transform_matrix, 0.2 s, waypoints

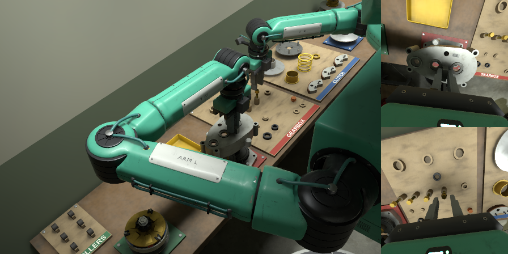R 554 -289 90, 0 1 -100, -1 -100 -1, 29. L 436 17 174, 0 0 -100, -2 -100 0, 14. Base. Camera -32 628 880, 54 -51 -67, -75 -66 -10
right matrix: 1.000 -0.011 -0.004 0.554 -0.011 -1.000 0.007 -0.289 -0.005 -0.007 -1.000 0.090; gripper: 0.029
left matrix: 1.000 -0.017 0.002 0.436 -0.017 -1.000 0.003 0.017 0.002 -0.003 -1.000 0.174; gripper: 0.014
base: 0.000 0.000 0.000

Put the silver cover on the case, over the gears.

right matrix: 1.000 -0.011 -0.004 0.554 -0.011 -1.000 0.005 -0.289 -0.004 -0.005 -1.000 0.090
left matrix: 1.000 -0.008 0.010 0.435 -0.009 -1.000 0.001 0.018 0.010 -0.001 -1.000 0.171; gripper: 0.000
